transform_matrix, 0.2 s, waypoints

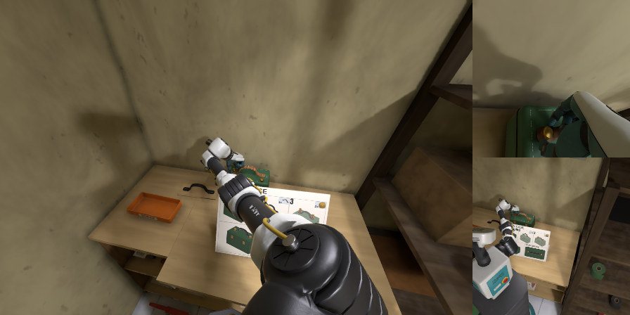R 474 -661 945, 0 0 -100, -17 -99 0, 14, tips 15 27 124, 15 68 126, 7 43 74, -10 40 66, -22 38 59. Base. Head -54 37. Camera 43 -77 1568, 46 -65 -60, -81 -58 0
matrix: 0.986 -0.170 0.004 0.474 -0.170 -0.986 0.001 -0.661 0.003 -0.002 -1.000 0.945; gripper: 0.014; thumb: 0.015 0.027 0.124; index: 0.015 0.068 0.126; middle: 0.007 0.043 0.074; ring: -0.010 0.040 0.066; little: -0.022 0.038 0.059
base: 0.000 0.000 0.000
head: -0.951 0.641

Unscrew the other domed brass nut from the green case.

matrix: 0.987 -0.164 -0.001 0.475 -0.164 -0.987 -0.001 -0.661 -0.001 0.002 -1.000 0.945; gripper: 0.009; thumb: 0.015 0.030 0.124; index: 0.015 0.063 0.126; ring: -0.010 0.041 0.066; little: -0.021 0.038 0.059
head: -0.945 0.641
